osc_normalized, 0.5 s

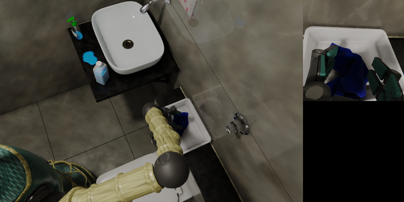R 762 -420 766, 40 -55 -73, -80 -60 1, 76. Camera 254 -485 2108, 36 17 -92, 54 -84 6

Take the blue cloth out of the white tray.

[0.081, -0.060, -0.440, 0.140, 0.104, -0.005, -0.36]
